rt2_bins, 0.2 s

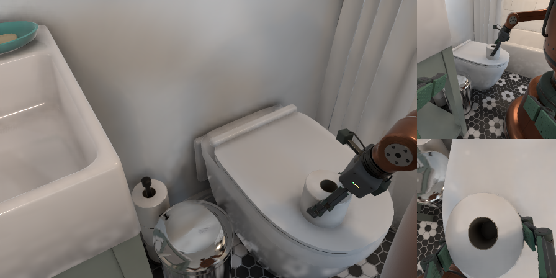R 202 -507 502, 37 -18 -91, -42 -91 0, 95. L 470 46 742, -33 -85 -42, -88 44 -19, 138. Camera 317 61 1194, 21 -70 -69, -97 -26 -4

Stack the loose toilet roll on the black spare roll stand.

0 128 128 128 128 128 128 85 128 128 128 128 128 128 0
